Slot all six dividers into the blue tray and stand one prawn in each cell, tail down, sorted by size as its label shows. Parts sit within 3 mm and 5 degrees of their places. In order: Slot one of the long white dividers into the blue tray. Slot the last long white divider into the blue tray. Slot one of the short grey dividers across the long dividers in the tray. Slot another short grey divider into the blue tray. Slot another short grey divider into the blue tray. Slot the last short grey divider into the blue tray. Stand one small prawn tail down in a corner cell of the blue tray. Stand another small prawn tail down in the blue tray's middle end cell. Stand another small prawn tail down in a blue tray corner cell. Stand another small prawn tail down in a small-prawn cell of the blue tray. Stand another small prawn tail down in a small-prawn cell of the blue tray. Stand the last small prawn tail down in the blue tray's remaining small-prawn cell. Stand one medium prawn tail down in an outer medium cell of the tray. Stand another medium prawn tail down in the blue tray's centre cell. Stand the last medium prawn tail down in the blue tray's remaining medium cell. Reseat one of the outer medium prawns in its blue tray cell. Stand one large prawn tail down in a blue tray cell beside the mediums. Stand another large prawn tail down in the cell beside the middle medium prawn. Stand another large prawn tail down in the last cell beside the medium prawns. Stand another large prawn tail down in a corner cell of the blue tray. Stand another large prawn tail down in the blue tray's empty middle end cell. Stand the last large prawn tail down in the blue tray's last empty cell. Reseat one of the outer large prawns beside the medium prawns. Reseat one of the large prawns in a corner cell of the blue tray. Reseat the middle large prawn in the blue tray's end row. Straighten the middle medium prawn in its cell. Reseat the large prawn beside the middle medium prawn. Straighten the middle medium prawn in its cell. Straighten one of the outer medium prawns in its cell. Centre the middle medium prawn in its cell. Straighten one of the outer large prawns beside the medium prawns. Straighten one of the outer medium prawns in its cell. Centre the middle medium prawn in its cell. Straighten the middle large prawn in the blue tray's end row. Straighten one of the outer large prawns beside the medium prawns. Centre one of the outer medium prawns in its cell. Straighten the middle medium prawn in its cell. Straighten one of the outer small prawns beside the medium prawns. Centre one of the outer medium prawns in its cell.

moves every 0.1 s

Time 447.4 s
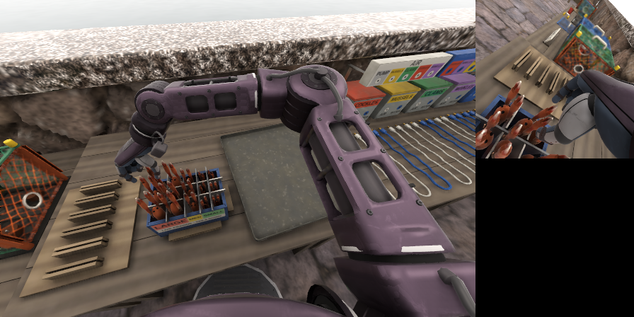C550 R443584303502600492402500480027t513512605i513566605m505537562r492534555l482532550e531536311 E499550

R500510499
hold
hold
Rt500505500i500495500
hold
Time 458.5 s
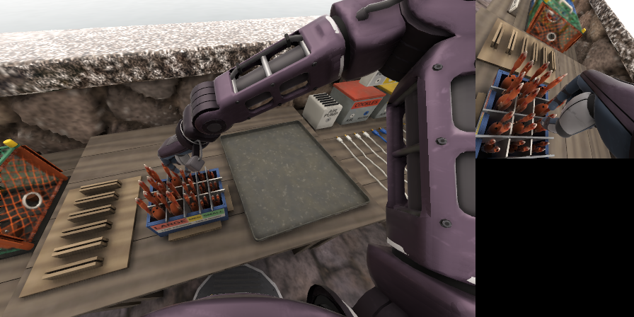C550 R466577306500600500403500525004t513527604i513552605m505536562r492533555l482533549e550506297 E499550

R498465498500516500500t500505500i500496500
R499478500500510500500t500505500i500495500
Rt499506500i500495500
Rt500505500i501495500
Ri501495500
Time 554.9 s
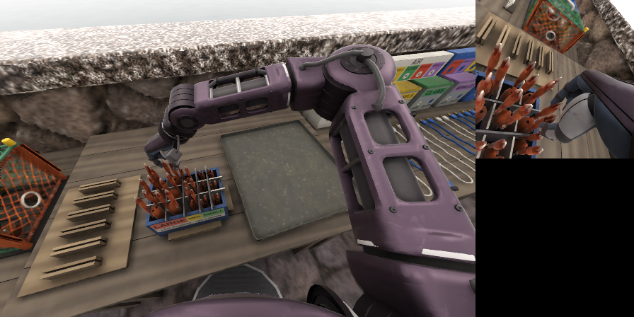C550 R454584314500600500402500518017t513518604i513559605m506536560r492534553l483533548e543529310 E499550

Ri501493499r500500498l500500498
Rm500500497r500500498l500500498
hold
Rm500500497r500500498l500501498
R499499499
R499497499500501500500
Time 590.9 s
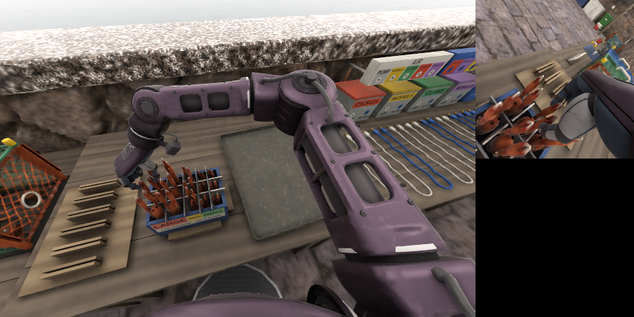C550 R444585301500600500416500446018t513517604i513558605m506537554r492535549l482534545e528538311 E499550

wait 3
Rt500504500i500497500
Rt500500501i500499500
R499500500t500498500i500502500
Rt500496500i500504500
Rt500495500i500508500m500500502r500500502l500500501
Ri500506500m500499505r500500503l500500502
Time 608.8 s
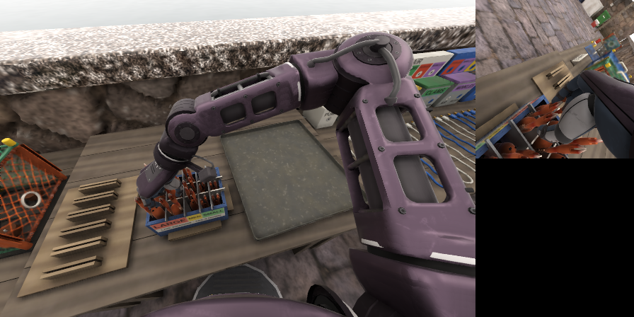C550 R460585290496600508414501449021t512516604i513563605m505537563r492534556l482533550e544525308 E499550

Rt500504500i500495500
Rt500504500i500495500
Rt500501500i500498500
Rt501505499i501494499m500500499r500500499l500500499
Rt501507498i501492498m500500497r500500497l500500498
Rt501509498i501491498l501500498
Rm500500497r500500498l501500498
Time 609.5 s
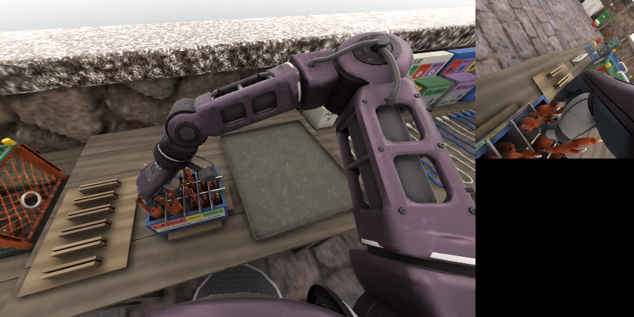C550 R460585290497600508414501449017t513518604i513559605m505537560r492534553l482533548e544525308 E499550

Rm500500497r500500498l501500498
Rr500500498l500500498
Rm500500497r500500498l500500498
hold
R499500500t500508499m500500498r500501498l500501498
R498500501499500500500
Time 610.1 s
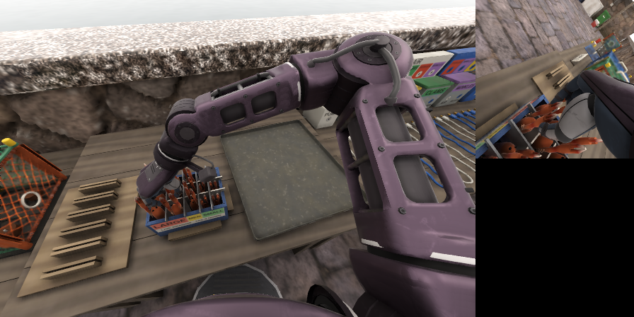C550 R460585290497600508414501449017t513518604i513559605m505537555r492534550l482534545e544525308 E499550

R497500503497500499500
R496500505496500498500
R496500506496500498500m500501499r500501499
R496499505497500498500
R497500504497500498500
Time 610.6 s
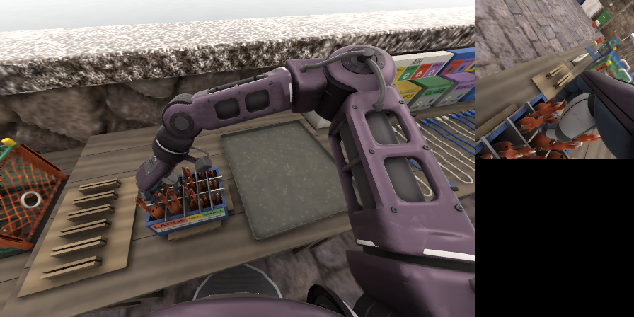C550 R459585293499600502414500449017t512518604i513559605m505538554r492535548l482534544e543529310 E499550

R497500503
R498498501
R499497500500500500500
R500497499
R500497499
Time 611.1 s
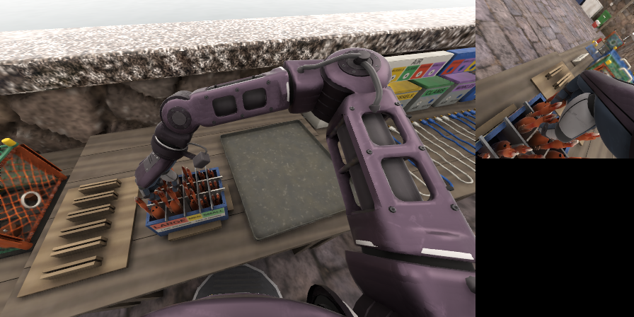C550 R458584294500600500414500449017t512518604i513559605m505538554r492536548l482534544e542530310 E499550

R500498498
hold
R500500498
hold
R501499498
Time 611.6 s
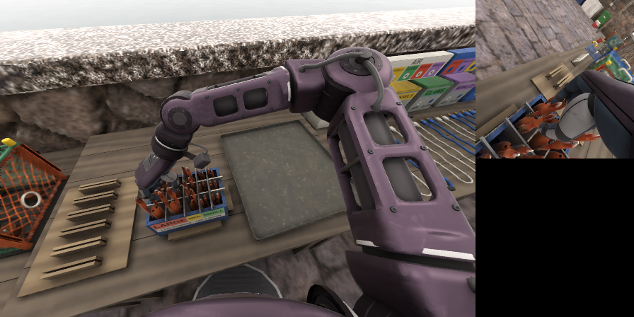C550 R458584293500600500414500449017t512518604i513559605m505538554r492536548l482534544e542530310 E499550

hold
R500501499
R499502499
R499503499
R499503499e499498499
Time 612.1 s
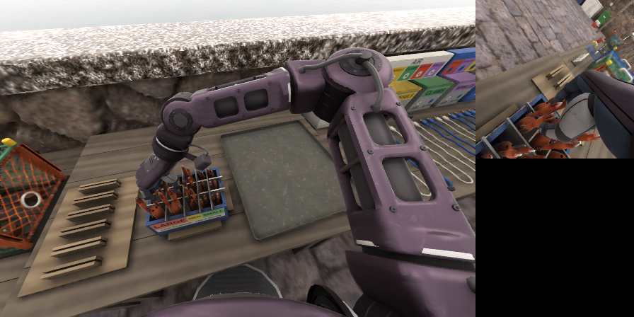C550 R459584293500600500414500449017t512518604i513559605m505538554r492536548l482534544e543530310 E499550

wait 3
R500501499
Rt501506499i500494499
Rt500502500i500498500
Rt500499500i500501500
R499500499t500497500i500503500
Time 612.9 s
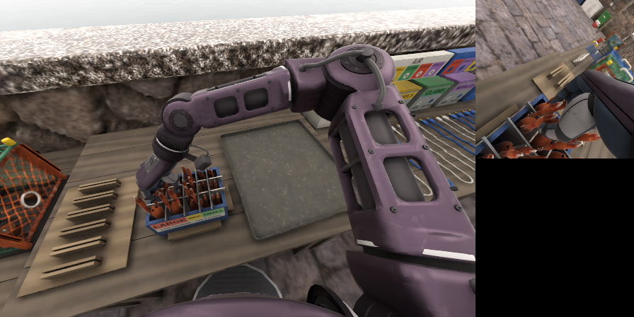C550 R459584293500600500414500449019t512517605i512560605m505538554r492536548l482534544e543529310 E499550

Rt500495500i500505500
Rt500494500i500506500m500499504r500498502l500500502
Rt500497500m500499506r500498503l500499503
Ri500502500m500499506r500499505
R500499499m500500504r500500504
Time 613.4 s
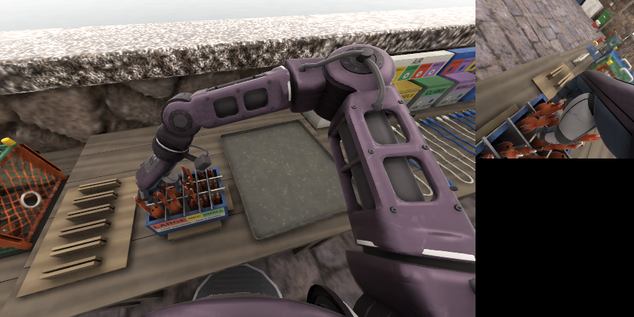C550 R459584293500600500414500449027t512512605i512567605m505537559r492534552l482533547e542529310 E499550

R500492499l500500501
R499483499m500500502r500500502l500500501
R498473500l500500501
R498468502l501500503
R497470504e499488496
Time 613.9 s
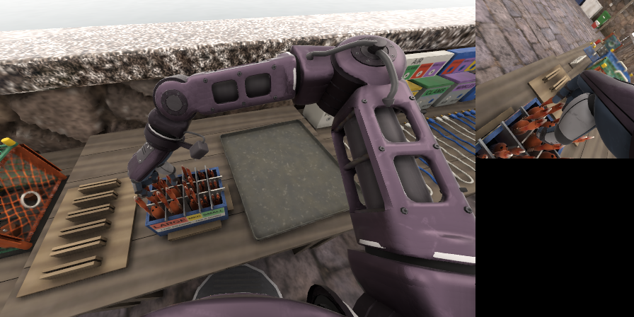C550 R458575293500600500414500449027t512512605i512567605m505536562r492534555l482533549e543526309 E499550

R496477505l500500501e497490497
R496487503e497494498
R498495501
hold
hold
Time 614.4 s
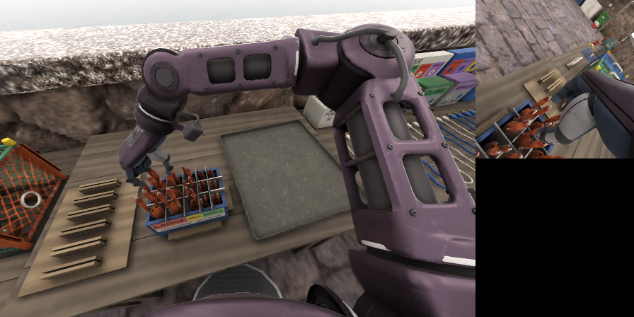C550 R458569295500600500414500449027t512512605i512567605m505536562r492534555l482533550e542523308 E499550

hold
hold
hold
hold
hold
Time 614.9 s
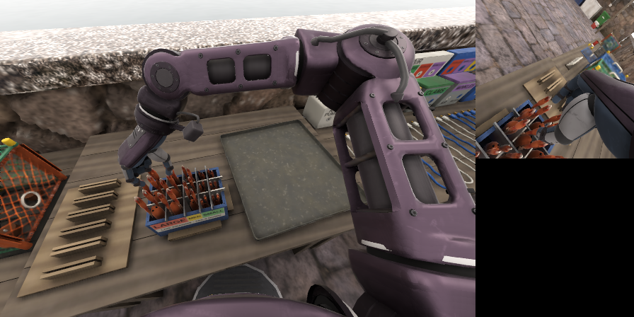C550 R458569295500600500414500449027t512512605i512567605m505536562r492534555l482533550e542523308 E499550

hold
hold
hold
hold
hold
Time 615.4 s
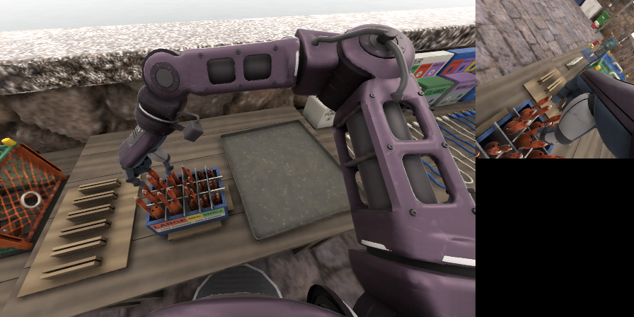C550 R458569295500600500414500449027t512512605i512567605m505536562r492534555l482533550e542523308 E499550

hold
R501501500500505500500t500502500i500498500
R504502501499511500500t501506499i501494499m500500499r500500499l500500499
R509504503499521500500t500502500i500497500m501500500r500500501l501500500
R513506505499529499500t500504500i500496500m500500499r499500500e519472485
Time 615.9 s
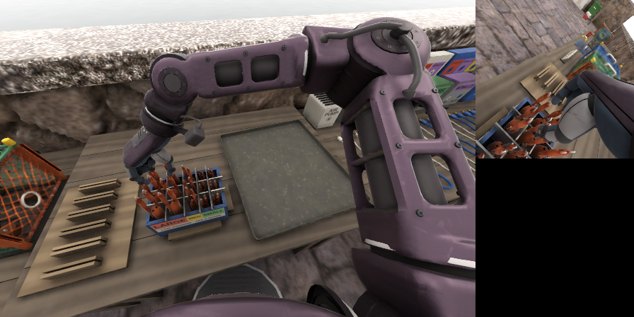C550 R459570296500600499408500462021t513516604i513563605m505536562r492534555l482533549e546521306 E499550

R515507506498534499500t500499500i500501500m500500501r500500501l500500501e518462478
R515507506498536499500t500499500e510455471
R515510506498536500500e498450464
R514512506499534500500e486450460
R511512504499526500500e480462466
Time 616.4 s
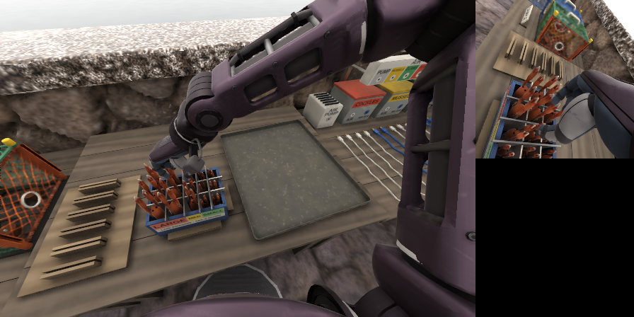C550 R467575299500600497402500520022t512515604i513564605m505536563r492534556l482533550e548499292 E499550

R506510502499518499500e480476476
R502506501499509499500e487488487
Re494495494
hold
R500500500
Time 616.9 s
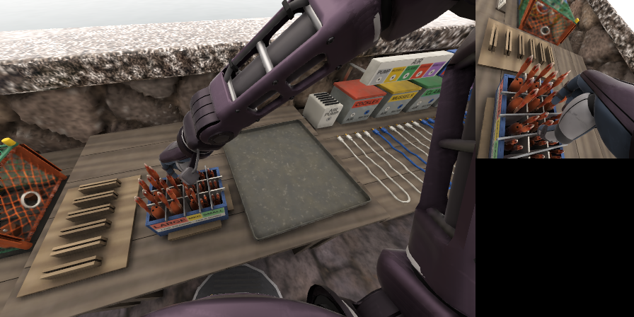C550 R469578300500600495407501535022t512515604i513564605m505536563r492534556l482533550e543492285 E499550

hold
R499503500e496499500
R499509499e490498498
R499516499e488502503
R499523498e497515517
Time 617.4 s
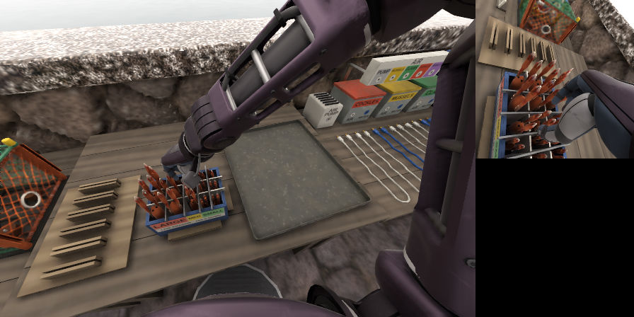C550 R469581300500600496406502535022t512515604i513564605m505536563r492534556l482533550e540492285 E499550

R499525498e508529531
R500524499500500501500e515536534
R500520500e513533528
R499516499e507525519
R498511498e503516512
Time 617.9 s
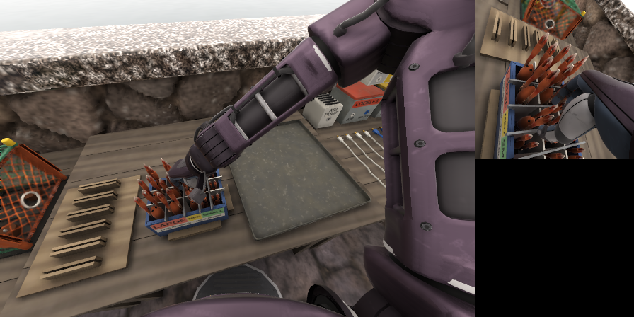C550 R469592299499600495406501535022t512515604i513564605m505536563r492534556l482533550e544506298 E499550

hold
hold
hold
Rt500505500i500496500
hold
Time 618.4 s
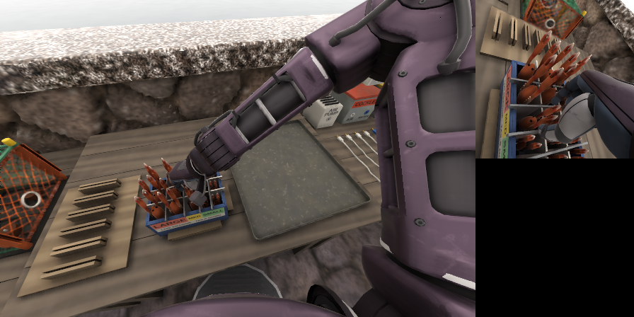C550 R469593299499600496406500535019t512517604i513562605m505536563r492534556l482533550e545508300 E499550

Ri500496500
Rt500504500i500496500
hold
Rt500504500i500496500
Rt500502499i500497499m500500499r500500499
Rt500503499i500496499m500500498r500500498l500500498
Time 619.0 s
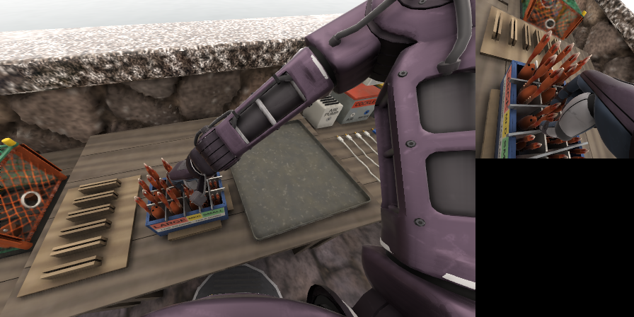C550 R469593299499600496406500535013t512521604i513558605m505536562r492534555l482533550e545508300 E499550

Rt500505499i500495499m500500497r500500497
Rm500500497
Rr500500498l501500498
Rm500500498
hold
